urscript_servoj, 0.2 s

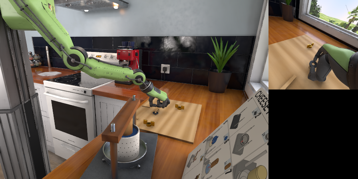R joints 29 -5 49 -36 18, 651 -80 32, 9 27 -96, 98 -22 3, 13, tips 17 26 106, 17 65 108, 6 44 67, -10 41 59. Torso joints 940. Base. Camera 442 -855 373, 9 95 -29, 100 -9 1
servoj([0.4984, -0.0845, 0.8600, -0.6339, 0.3213])
rq_move(220)
set_thumb([0.017, 0.026, 0.106])
set_index([0.017, 0.065, 0.108])
set_middle([0.006, 0.044, 0.067])
set_ring([-0.010, 0.041, 0.059])
set_torso([0.940])
set_base([0.000, 0.000, 0.0000])

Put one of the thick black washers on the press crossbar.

servoj([0.4500, -0.0436, 1.0275, -0.7643, 0.4128])
rq_move(227)
set_thumb([0.016, 0.027, 0.106])
set_index([0.018, 0.062, 0.107])
set_ring([-0.010, 0.041, 0.060])
set_base([0.000, 0.000, -0.0006])
